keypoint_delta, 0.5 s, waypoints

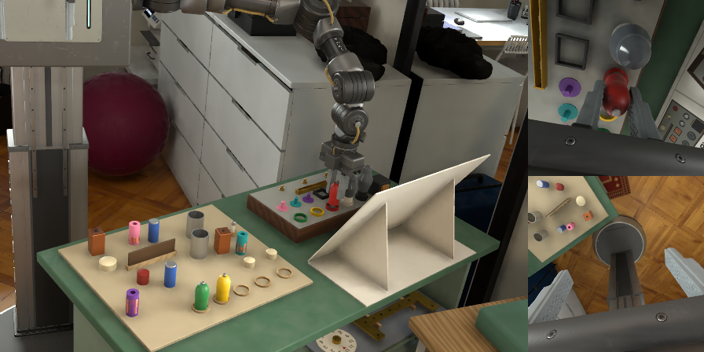R -385 416 1298, 0 100 0, -94 0 -34, 110. L 288 830 1571, 1 100 1, 64 0 -77, 28. Base. Camera 925, 6 46 89, 99 -12 0

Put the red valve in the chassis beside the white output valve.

R500500500 L499511500483500520518500478 B500500500
